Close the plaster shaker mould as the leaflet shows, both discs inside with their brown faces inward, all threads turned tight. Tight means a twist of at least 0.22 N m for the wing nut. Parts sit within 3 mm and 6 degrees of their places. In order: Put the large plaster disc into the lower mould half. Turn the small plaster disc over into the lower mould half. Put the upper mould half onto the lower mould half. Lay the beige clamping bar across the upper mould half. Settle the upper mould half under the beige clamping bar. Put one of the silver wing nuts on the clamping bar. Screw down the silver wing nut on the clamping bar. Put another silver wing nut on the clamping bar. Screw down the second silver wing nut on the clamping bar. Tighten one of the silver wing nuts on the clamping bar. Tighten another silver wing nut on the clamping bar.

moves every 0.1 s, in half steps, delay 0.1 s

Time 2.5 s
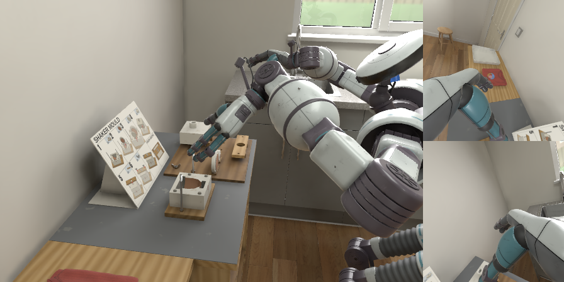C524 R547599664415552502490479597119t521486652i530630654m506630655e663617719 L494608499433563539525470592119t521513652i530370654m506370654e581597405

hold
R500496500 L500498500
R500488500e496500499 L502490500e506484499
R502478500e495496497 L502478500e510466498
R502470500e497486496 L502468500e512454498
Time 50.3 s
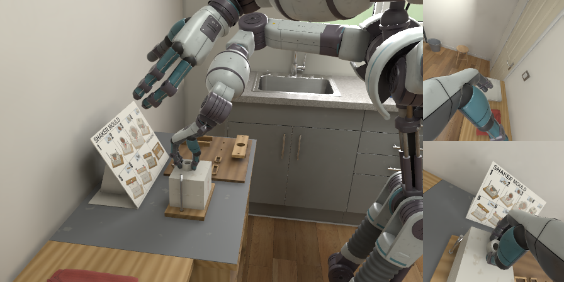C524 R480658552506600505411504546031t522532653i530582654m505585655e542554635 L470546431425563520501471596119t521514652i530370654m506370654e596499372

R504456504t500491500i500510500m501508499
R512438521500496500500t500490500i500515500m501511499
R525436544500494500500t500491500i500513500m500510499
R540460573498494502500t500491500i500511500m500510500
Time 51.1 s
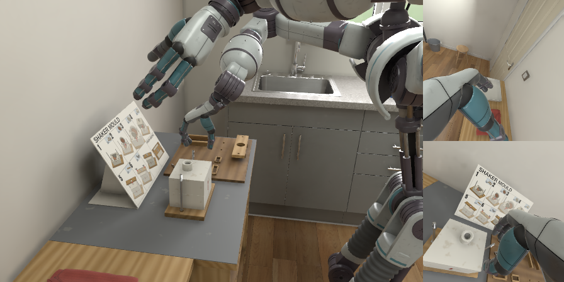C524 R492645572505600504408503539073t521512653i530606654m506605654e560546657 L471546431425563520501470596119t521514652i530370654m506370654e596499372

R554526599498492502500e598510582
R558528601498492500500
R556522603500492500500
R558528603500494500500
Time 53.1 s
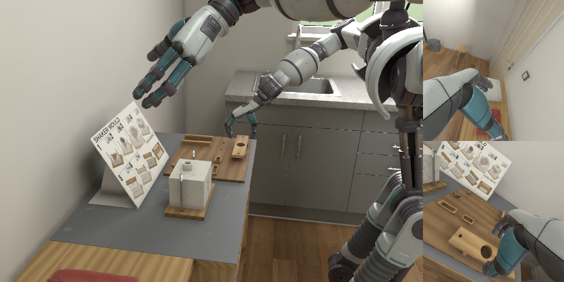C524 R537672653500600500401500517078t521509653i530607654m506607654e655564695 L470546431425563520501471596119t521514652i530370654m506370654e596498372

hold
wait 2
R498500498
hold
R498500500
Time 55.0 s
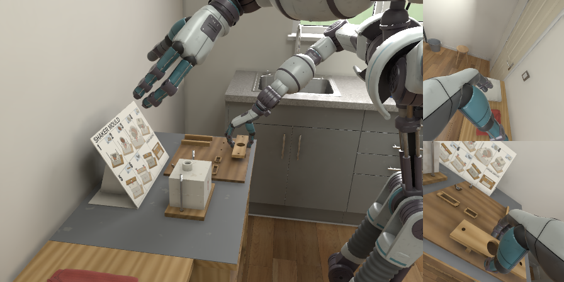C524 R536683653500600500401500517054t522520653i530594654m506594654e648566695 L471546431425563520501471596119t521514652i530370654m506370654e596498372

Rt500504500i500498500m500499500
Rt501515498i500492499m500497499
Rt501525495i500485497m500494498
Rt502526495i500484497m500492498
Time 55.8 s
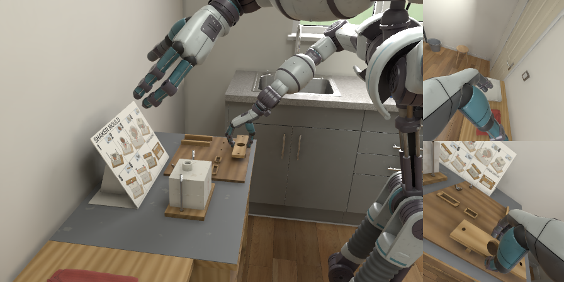C524 R536683653500600500401500517050t522522653i530592655m506593655e648566695 L471546431425563520501471596119t521514652i530370654m506370654e596498372

R498458496
R488436475
R476426454
R459436429
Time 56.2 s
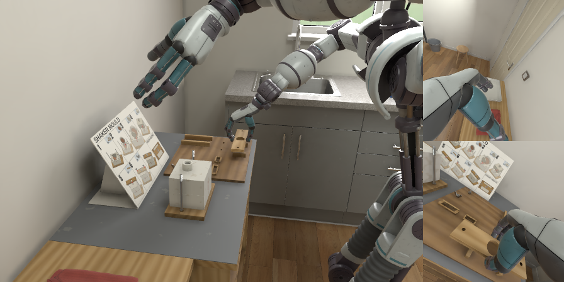C524 R534673650500600500401500517050t522522653i529592655m506592655e650565695 L471546431425563520501471596119t521514652i530370654m506370654e596499372

R449452410
R442464401
R442468401e394498490
R446470399500498500500e387496481
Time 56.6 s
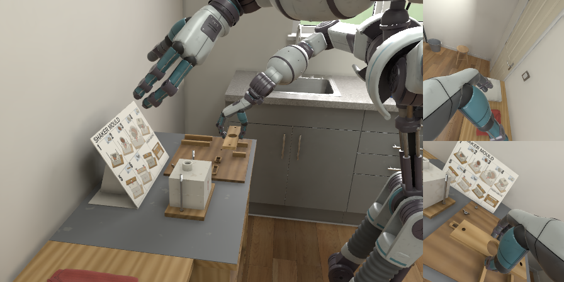C524 R523663631500600500401500517050t522522653i529592655m506592655e636564695 L470546430425563520500471596119t521514652i530370654m506370654e596498373

R446468397e387494477
R446468397e386496469
R444468399e387496463
R444470401e389494457
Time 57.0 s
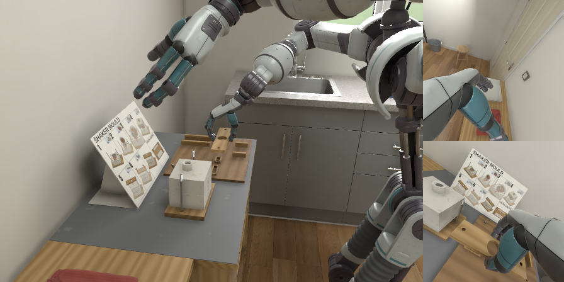C524 R511656609500600501401500516050t522522653i529592655m506592655e611563690 L471545431425563520500471596119t521514652i530370654m506370654e596498373

R444470399e389494451
R444466399e392492443
R446468399e397492438
R446468399e401490434
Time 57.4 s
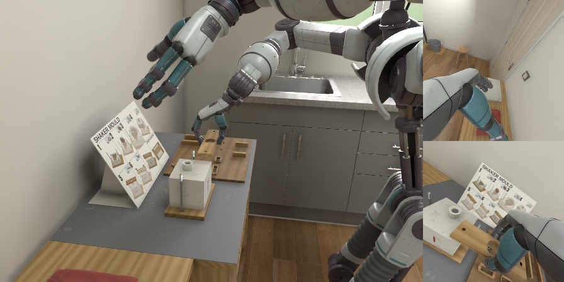C524 R499650587501600501401500516050t522522653i529592655m506592655e587562680 L470546431425563520500471596119t521514652i530370654m506370654e596498373

R446468399e405490428
R446472399e410492425
R444474401e418492421
R455498414
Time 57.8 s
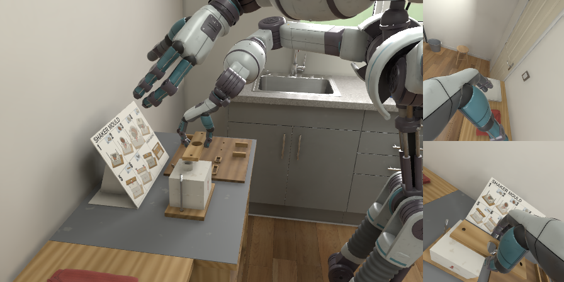C524 R487643565500600501401500516050t522522653i529592655m506592655e566560664 L471546431425563520500471596119t521514652i530370654m506370654e596498373

R463518433
R481530464
R495526492t501527494
R502516504
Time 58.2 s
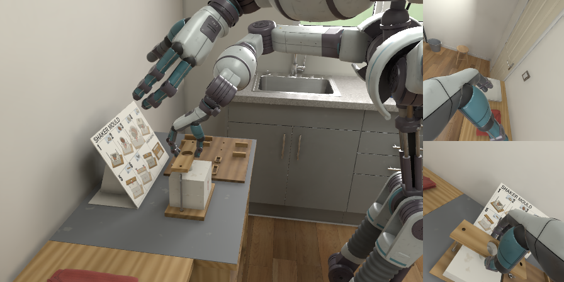C524 R480647553501600501401501516050t522522653i529592655m506592655e554562651 L470546430425563520500471596119t521514652i530370654m506370654e596498373

R502508502
hold
hold
hold
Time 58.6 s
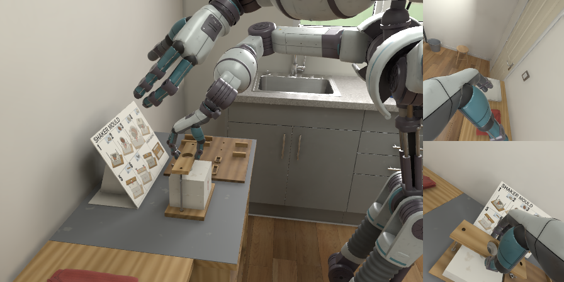C524 R480649553500600500401500516050t521522653i529592655m506593655e554564651 L471546431425563520501471596119t521514652i530370654m506370654e596498372

hold
hold
hold
hold
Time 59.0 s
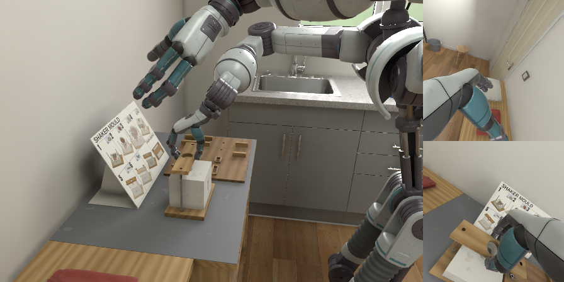C524 R480649553500600500401500516050t521522653i529592655m506593655e554564651 L471546431425563520501471596119t521514652i530370654m506370654e596498372

hold
R500504500500502500500
R502508502498502502500
R502510502
R502512502
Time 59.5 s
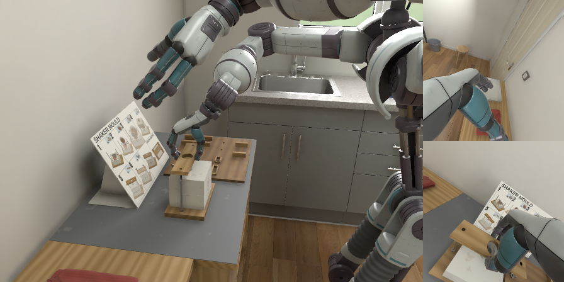C524 R480649553500600500401500517050t521522653i529592655m506593655e554565651 L471546430425563520501471596119t521514652i530370654m506370654e596498372

R500512500
R500510498
R500514500
R500518500
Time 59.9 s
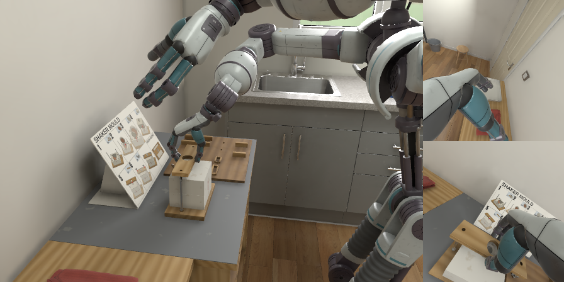C524 R481651553499600499401499517050t521522653i529592655m506593655e554566652 L471546431425563520501471596119t521514652i530370654m506370654e596498372

R500500500
hold
hold
hold
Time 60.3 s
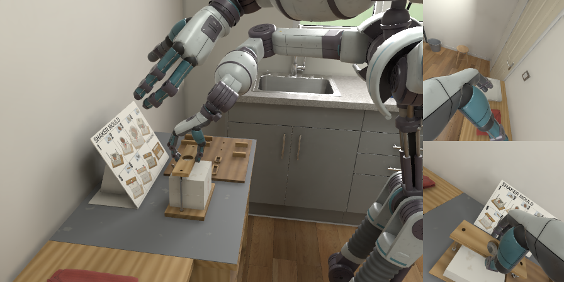C524 R481651553499600499401499517050t521522653i529592655m506593655e554566652 L471546431425563520501471596119t521514652i530370654m506370654e596498372

hold
hold
hold
R500502502
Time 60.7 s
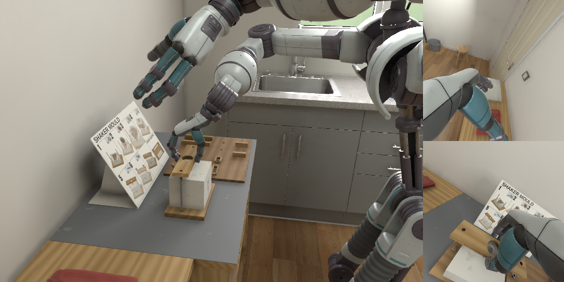C524 R480651553499600499401499517050t521522653i529592655m506593655e554566652 L471546430425563520501471596119t521514652i530370654m506370654e596498372

R498504502
R500504500
hold
hold
R502498500
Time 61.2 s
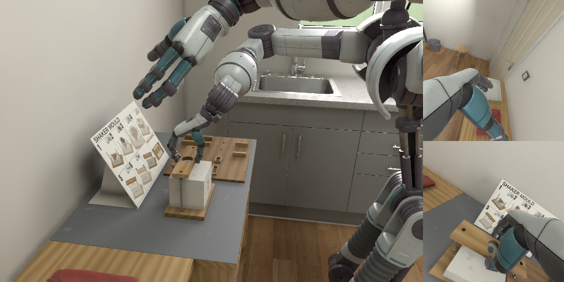C524 R480652553499600500401499517050t521522653i529592655m506593655e554566651 L471546430425563520501471596119t521514652i530370654m506370654e596498372

hold
R504498500
R502500502
R502500504
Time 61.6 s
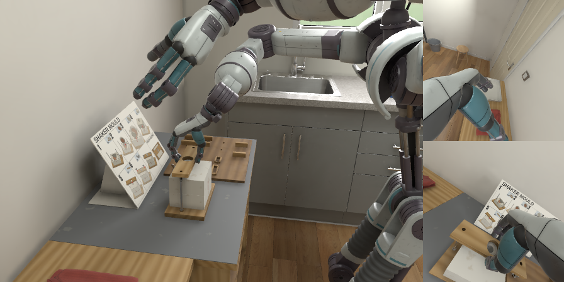C524 R481652553499600499401499517050t521522653i529592655m506593655e554566652 L471546430425563520501471596119t521514652i530370654m506370654e596498372

R500500504
hold
R498498504
R496498502500502500500
hold
R498500500
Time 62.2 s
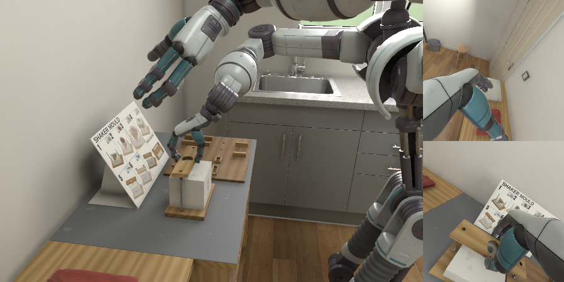C524 R480652553499600499402499517050t522522653i529592655m506593655e554566651 L471546430425563520501471596119t521514652i530370654m506370654e596498372

R500500498
R502500498
R504500498
hold
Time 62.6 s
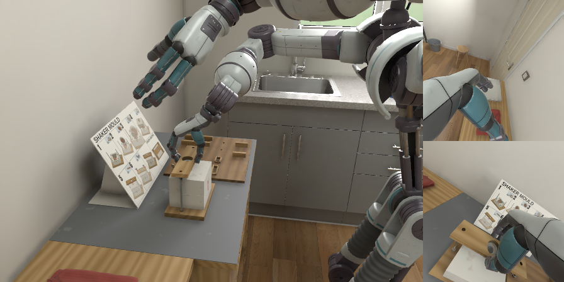C524 R481652553499600499402499518050t521522653i529592655m506593655e554566651 L471546431425563520501471596119t521514652i530370654m506370654e596498372

R500498502
R500500502
R500504502
R500510502
R500512502
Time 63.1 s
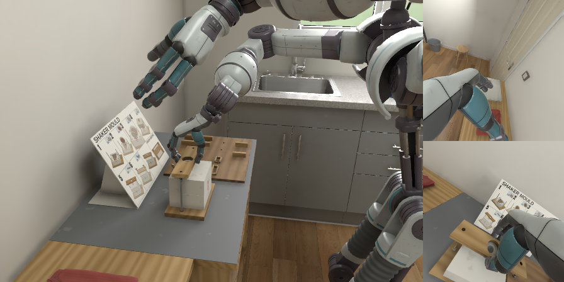C524 R481652553499600499402499518050t521522653i529592655m506593655e554567651 L471546430425563520501471596119t521514652i530370654m506370654e596498372

R500512502
R500510502
R500512502
R500512502
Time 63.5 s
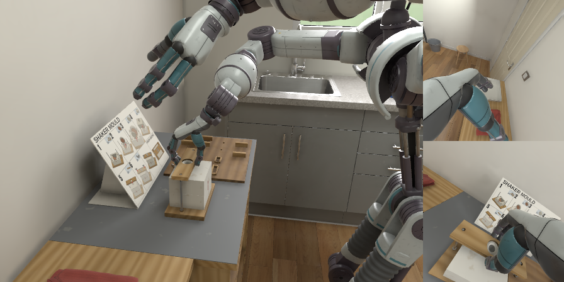C524 R480655553499600499402499518050t521522653i529592655m506593655e554568651 L471546430425563520501471596119t521514652i530370654m506370654e596498372

R502512502
R502512502
R500512502
R500512502
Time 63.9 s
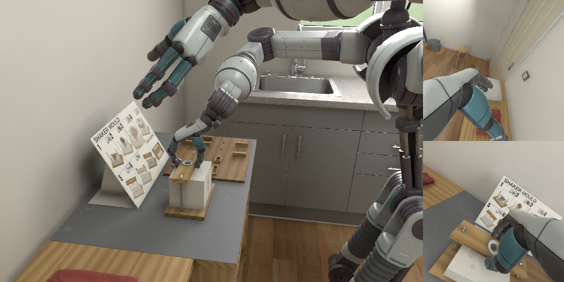C524 R481657553499600499402499518050t521522653i529592655m506593655e554569651 L471546430425563520501471596119t521514652i530370654m506370654e596498372

R500510502
hold
hold
R500500502t501522496i500485497m500492498
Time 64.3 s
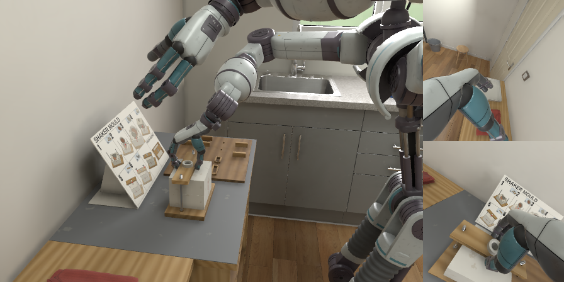C524 R481658553499600499402499518050t521522653i530592655m506593655e554570651 L471546430425563520501471596119t521514652i530370654m506370654e596498372

Rt500509499i500494499m500496499
R500498502t500499500i500501500m500501500
hold
R500496500i500501500m500501500
R500490500t499500500m500501500
R500474500t500498500i500502500m500502500
R500456500t500495500i500507500m500506500
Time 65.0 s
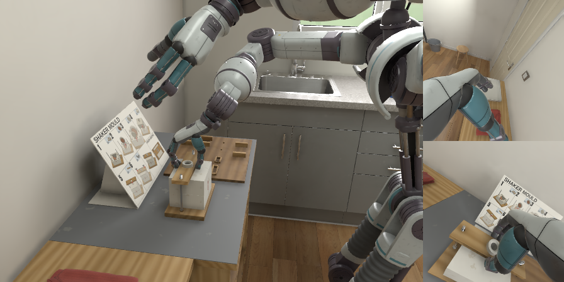C524 R481657553499600499402499518055t521520653i530594655m506595655e554570651 L471546431425563520501471596119t521514652i530370654m506370654e596498372

R500444500t500492500i500509500m500508500
R502444498t500491500i500510500m500510500
R500462498t500490500i500510499m500510499
Rt500490500i500510499m500510499
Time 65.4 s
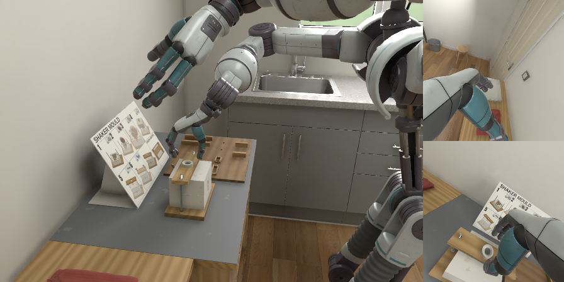C524 R481646553499600499402499518071t521512653i530604655m506603655e555564652 L471546431425563520501471596119t521514652i530370654m506370654e596498372

Rt500489500i500510500m500510500
Rt500489500i500510500m500511500
Rt500490500i500509500m500510500
Ri500506500
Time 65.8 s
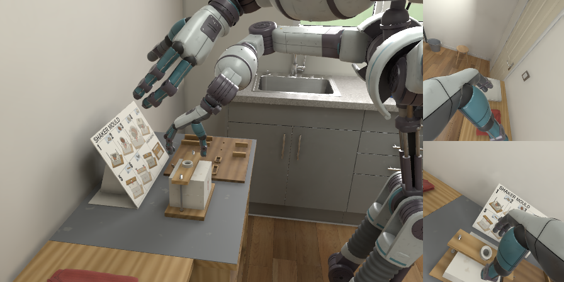C524 R480645553499600499402499518099t521498653i530617655m506617655e555563652 L471546431425563520501471596119t521514652i530370654m506370654e596498372

hold
hold
Ri499501500m500493500
Rt500498500i496503500m500467492
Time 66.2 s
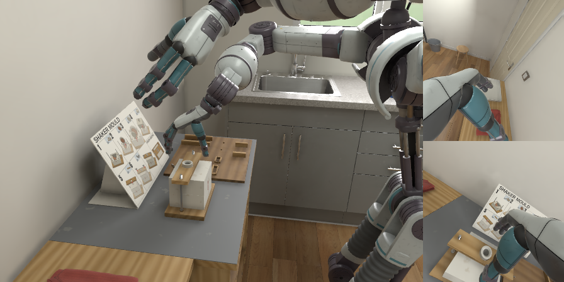C524 R481645553499600499402499518111t521492653i530623655m505623654e555563652 L471546430425563520501471596119t521514652i530370654m506370654e596498372

Rt501496499i494505499m502440466
Rt501495499i494504499m503445449
Ri496502499m505471453
Rm502492478
